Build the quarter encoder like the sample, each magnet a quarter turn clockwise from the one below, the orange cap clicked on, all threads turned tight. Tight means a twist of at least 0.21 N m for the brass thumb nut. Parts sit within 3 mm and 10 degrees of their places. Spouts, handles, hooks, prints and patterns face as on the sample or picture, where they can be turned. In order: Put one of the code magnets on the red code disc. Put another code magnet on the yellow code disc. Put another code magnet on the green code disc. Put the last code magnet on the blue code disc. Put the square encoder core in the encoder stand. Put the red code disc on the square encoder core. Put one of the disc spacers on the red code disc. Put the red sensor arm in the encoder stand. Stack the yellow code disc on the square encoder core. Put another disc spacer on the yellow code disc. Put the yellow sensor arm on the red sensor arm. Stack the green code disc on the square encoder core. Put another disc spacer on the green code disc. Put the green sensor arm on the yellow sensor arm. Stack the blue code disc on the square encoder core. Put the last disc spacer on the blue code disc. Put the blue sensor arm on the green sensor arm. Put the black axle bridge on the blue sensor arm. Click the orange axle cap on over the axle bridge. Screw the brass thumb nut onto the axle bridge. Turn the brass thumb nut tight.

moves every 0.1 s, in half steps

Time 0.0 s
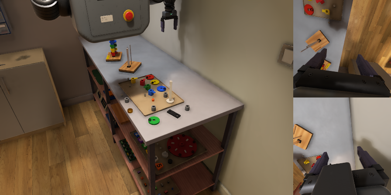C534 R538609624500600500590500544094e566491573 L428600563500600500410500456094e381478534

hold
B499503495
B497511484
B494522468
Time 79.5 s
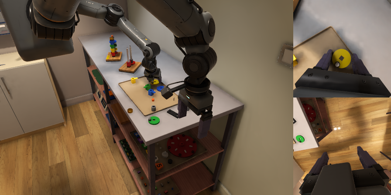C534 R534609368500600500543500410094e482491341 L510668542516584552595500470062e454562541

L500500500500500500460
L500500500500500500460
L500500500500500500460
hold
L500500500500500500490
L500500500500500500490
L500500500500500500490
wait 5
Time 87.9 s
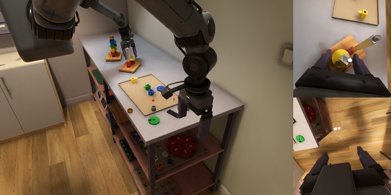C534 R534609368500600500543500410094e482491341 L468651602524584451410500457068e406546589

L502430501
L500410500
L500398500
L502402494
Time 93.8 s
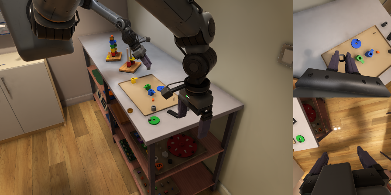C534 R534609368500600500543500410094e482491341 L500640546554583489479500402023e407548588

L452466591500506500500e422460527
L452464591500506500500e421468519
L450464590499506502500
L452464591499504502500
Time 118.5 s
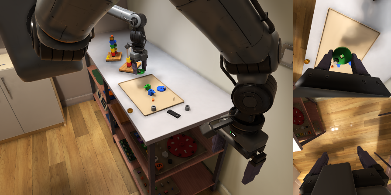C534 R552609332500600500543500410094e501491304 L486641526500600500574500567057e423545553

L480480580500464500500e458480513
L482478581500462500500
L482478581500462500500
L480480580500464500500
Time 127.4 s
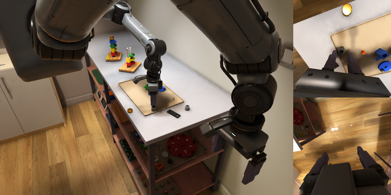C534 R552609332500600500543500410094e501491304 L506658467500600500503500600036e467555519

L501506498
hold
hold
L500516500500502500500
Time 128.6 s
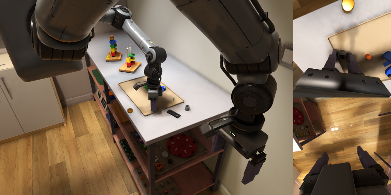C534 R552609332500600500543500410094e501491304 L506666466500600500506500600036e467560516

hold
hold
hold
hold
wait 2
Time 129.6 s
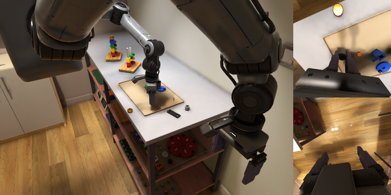C534 R552609331500600500543500410094e501491304 L503659475500600500507500600023e464556523

L473466597500506500500e450458570
L473470597500506500500e442464567
L472470601500506500500e441466560
L472470601500506500500e439466555
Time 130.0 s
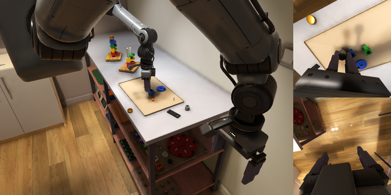C534 R552609332500600500543500410094e501491304 L497652497501600500512500599023e451547538

L473470599500506500500
L473470599501508503500
L472470601502508501500
L473470599500506500500
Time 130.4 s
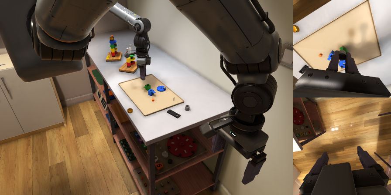C534 R552609332500600500543500410094e501491304 L491645519500600500518500598023e436540548

L473470599500506500500e437470528
L474470600500506500500e443468522
L474470600500506500500
L471470598502506501500
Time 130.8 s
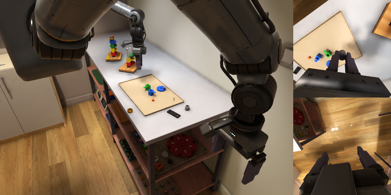C534 R552609332500600500543500410094e501491304 L485638541500600500522500597023e423534554

L473470599502506501500
L473470599500506500500
L474470602500506500500
L472470601502508501500
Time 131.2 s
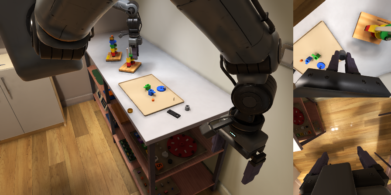C534 R552609332500600500543500410094e501491304 L478632564500600500527500596023e413532556

L473468599502508501500e482484501
L473470599502506501500e491482501
L473470599500506500500
L473470599500506500500
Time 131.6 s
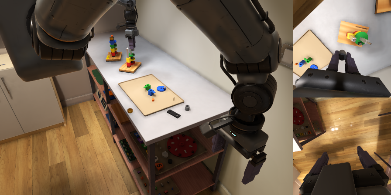C534 R552609332500600500543500410094e501491304 L472625586500600500532500595023e410529556

L473470599502506501500
L476472592502506501500
L482488570
L489504543502504501500
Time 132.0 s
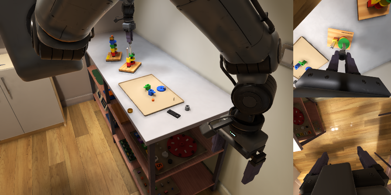C534 R552609332500600500543500410094e501491304 L467620604500600500536500593023e415528555

L494508519
L498504506
hold
hold
L498508499502498494500
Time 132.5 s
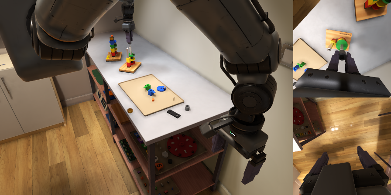C534 R552609332500600500543500410094e501491304 L467621605500600501537499593023e417529555

L498514499505498487500
L495518496508500481500
L497518497508500480500
L496518498508500481500
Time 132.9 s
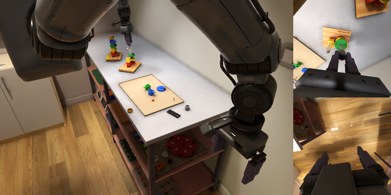C534 R552609332500600500543500410094e501491304 L466625604512599506535490593023e404531557

L499514497504500484500
L499512497502500490500
L498512499502500494500
L500508500501496498500
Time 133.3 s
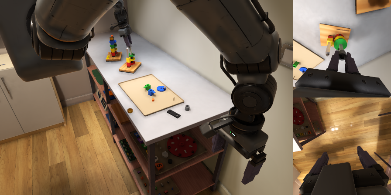C534 R552609332500600500543500410094e501491304 L466628604520597509534484593023e396533557

L502504501497494501500
L504502502497492501500
L506502502498494504500
L506502502498510510500e539488501
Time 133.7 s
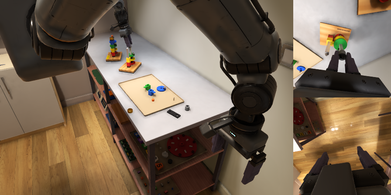C534 R552609332500600500543500410094e501491304 L466628605519598509530486594023e398533557

L506502502495522517500
L506502502491510522500
L504504502489494526500
L504504502493492517500
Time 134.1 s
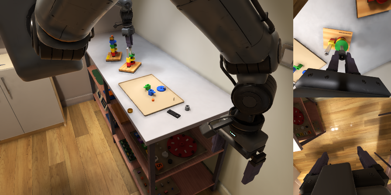C534 R552609332500600500543500410094e501491304 L467629605503600501537498593023e416532555

hold
L502500501500500500500
hold
L500502500
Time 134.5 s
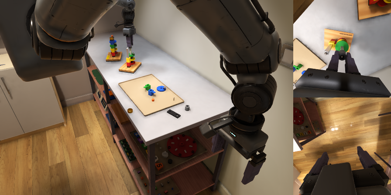C534 R552609332500600500543500410094e501491304 L467629605500600500536500593023e420533554

L500516500
L500534500
L498548499500498500500
L498550499
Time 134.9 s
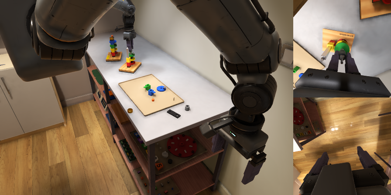C534 R552609332500600500543500410094e501491304 L467637605500600500535500594023e421536554

L498538499
L498522499502500501510
L498510499
L500504500
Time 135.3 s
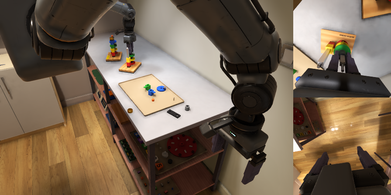C534 R552609332500600500543500410094e501491304 L467642605500600500535500594023e422540553

hold
hold
hold
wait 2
L500480500
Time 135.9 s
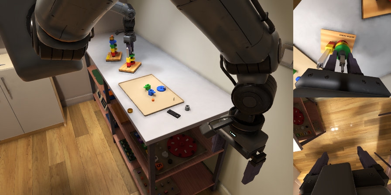C534 R552609332500600500543500410094e501491304 L467642605500600500535500594033e422540553

L500454500
L500426500
L504412491498496499500
L516434461498486499500
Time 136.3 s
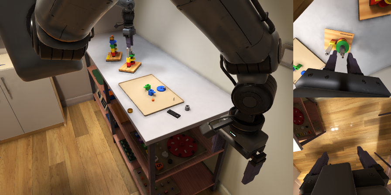C534 R552609332500600500543500410094e501491304 L467627604500600500534500594033e417532555

L526470431500476500500e468476504
L529508413499472502500
L531534409499468502500
L533546408498468499500
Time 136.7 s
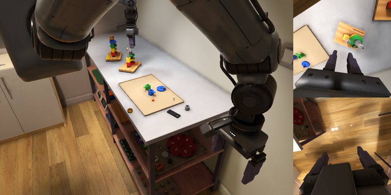C534 R552609332500600500543500410094e501491304 L473627586500600501514499599033e412530556

L535544409498468499500
L534544410498468499500
L535544409499468497500e524518499
L533544408500468500500e533516492
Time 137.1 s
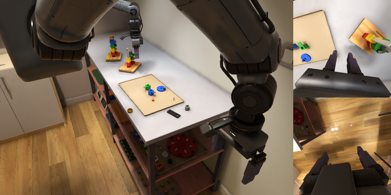C534 R552609332500600500543500410094e501491304 L481637566500600500489500599033e416535555

L533542410500468500500
L535544409498470499500
L531546409498470499500
L533544410500468500500e544530483
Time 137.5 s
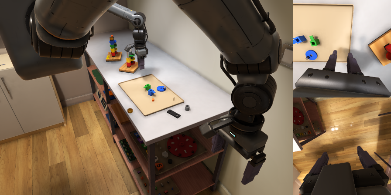C534 R552609332500600500543500410094e501490304 L489647546500600500466500594033e425541552

L533544410500468500500e550530479
L534542410500468500500e549532475
L533540414498470499500e551534471
L525534433498476499500
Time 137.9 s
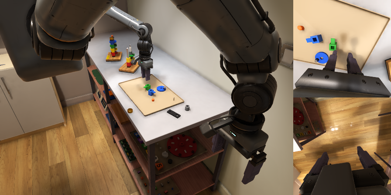C534 R552609332500600500543500410094e501491304 L496656526500600500444500583033e436549547

L516522455500484500500
L508510480
L503502493500498500500
hold
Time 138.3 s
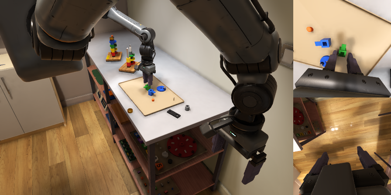C534 R552609332500600500543500410094e501491304 L498659519500600500438500579033e440552544

hold
L499518502
L499534502
L498536499500502500500
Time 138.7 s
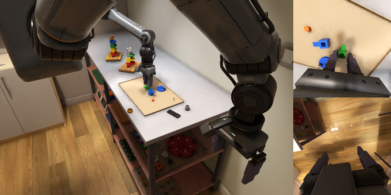C534 R552609332500600500543500410094e501491304 L498663520500600500438500579033e441554543

L500528500
L500516500
hold
hold
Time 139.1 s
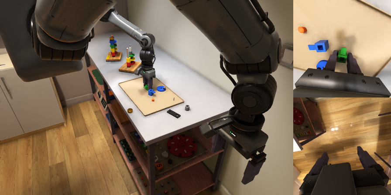C534 R552609332500600500543500410094e501491304 L498667520500600500439500579033e441556542

L500500500500500500467
hold
hold
hold
hold
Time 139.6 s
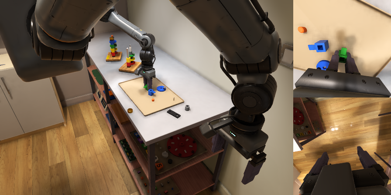C534 R552609332500600500543500410094e501491304 L498667520500600500439500579023e441556542

hold
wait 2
L500484500500510500500
L499468502500522500500
L498460506500530500500e493468512
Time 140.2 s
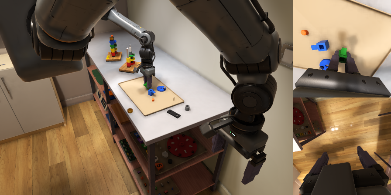C534 R552609332500600500543500410094e501491304 L498663520500600500448500585023e441554543

L495458507500534500500e492462514
L495458513500536500500
L493460517500536500500
L490462520500536500500
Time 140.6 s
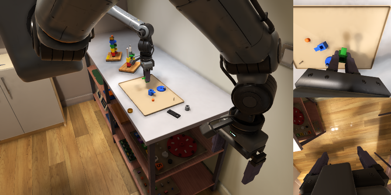C534 R552609332500600500543500410094e501491304 L497653523501600500473500596023e438547546

L488466523499536502500
L487470527499536502500
L486472529500536500500
L485474533500536500500
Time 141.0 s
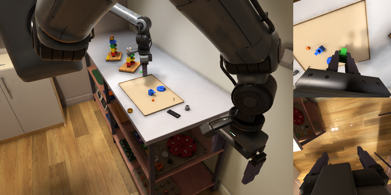C534 R552609332500600500543500410094e501491304 L493646529500600499501501600023e433541549

L482478538500534500500e476472512
L481480542500534500500
L480482544500536500500
L480484544500536500500
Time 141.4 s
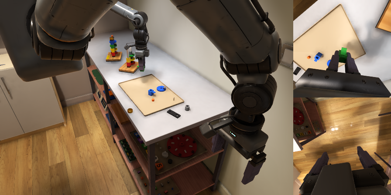C534 R552609332500600500543500410094e501491304 L489642538500600499529501596023e428536552

L480482544500536500500
L479482546502536501500
L477482545502536501500
L478482543500536500500
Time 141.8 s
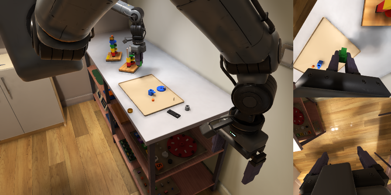C534 R552609332500600500543500410094e501491304 L484638548500600500554500584023e421533554

L479482546500536500500
L479482546500536500500
L480482544500536500500
L478484543500536500500e479482504
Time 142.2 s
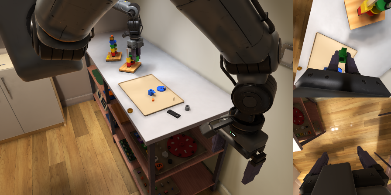C534 R552609332500600500543500410094e501491304 L480634558500600499575501566023e415530555

L480484544500536500500
L481482546502536501500
L478482543502536501500
L480482544500536500500e477504504
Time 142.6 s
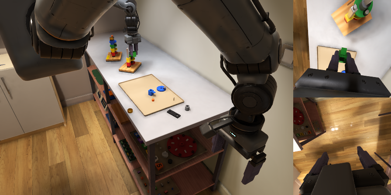C534 R552609332500600500543500410094e501491304 L475630568500600500591500542023e411527556

L479484546500536500500
L477484545500536500500
L479482546500536500500
L480482544500536500500
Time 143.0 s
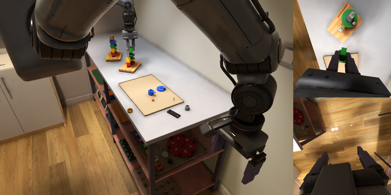C534 R552609332500600500543500410094e501491304 L470626578500600499599500516023e407527556

L480482544502536501500
L477482545502536501500
L479482546500536500500
L478484543500536500500
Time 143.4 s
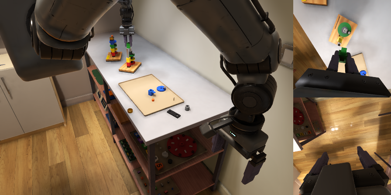C534 R552609332500600500543500410094e501491304 L466622588499600500599501488023e406526556

L482486540500534500500
L485498531500532500500
L492510519502526501500
L497510507502514501500
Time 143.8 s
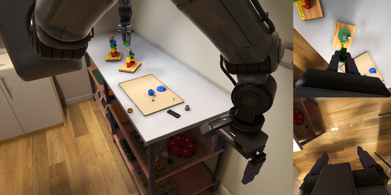C534 R552609332500600500543500410094e501491304 L463623594499600500594501467023e406525556

hold
L500500500
hold
L500500500498500499500
hold
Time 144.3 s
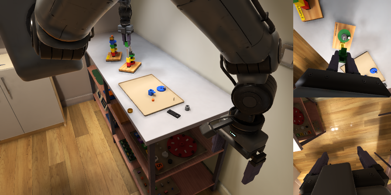C534 R552609332500600500543500410094e501491304 L463623594499600500594501466023e406526556

L501506498
L502516496
L501520498
L500516500501500498500e493516501
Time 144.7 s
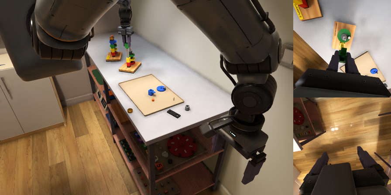C534 R552609332500600500543500410094e501491304 L463626593499600500594500466023e407527556

L500512500e493518501
L498510499e495512502
L500508500e500508500
hold
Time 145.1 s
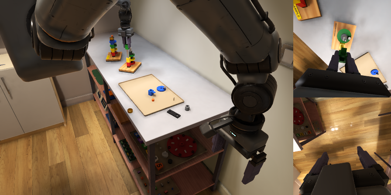C534 R552609332500600500543500410094e501491304 L463628593500600500594500466023e406530556

hold
hold
L500514500
L500530500
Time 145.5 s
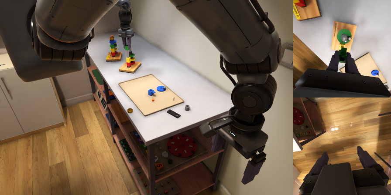C534 R552609332500600500543500410094e501491304 L463630594500600500594500466023e406530556

L501546498
L500554500
L500552500
L500542500
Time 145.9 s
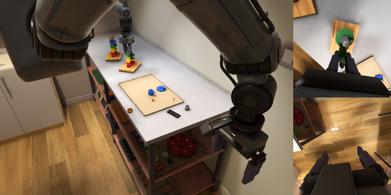C534 R552609332500600500543500410094e501491304 L463641593500600500594500466023e409535556

L500528500
L500518500500500500510
L500508500
hold
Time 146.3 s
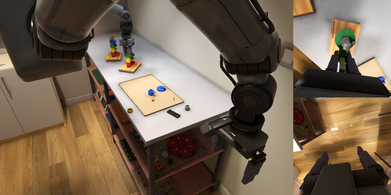C534 R552609332500600500543500410094e501491304 L463644593500600500594500466032e411537556

hold
hold
hold
L500482500500492500500
L500460500500482500500
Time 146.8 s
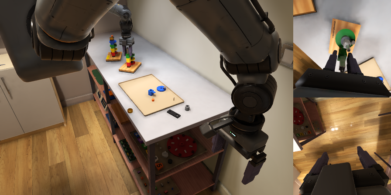C534 R552609332500600500543500410094e501491304 L463642593500600500596500471033e410537556

L499440502500474500500
L499430497500468500500
L505434493500466500500
L510448487500466500536
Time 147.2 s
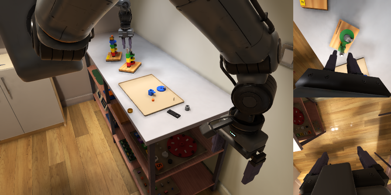C534 R552609332500600500543500410094e501491304 L464627592501600500600499494033e405532557

L518466477499464502500
L524486467497464501500e512490498
L536506454498466499500
L541520448500466500500
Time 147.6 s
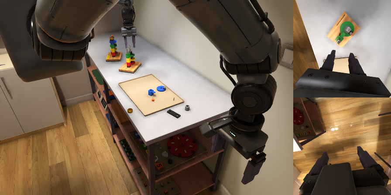C534 R552609332500600500543500410094e501491304 L470626584500600500598500522050e406530556

L543528442500466500500
L543530442500464500500
L543530442500464500500
L545530443500466500500
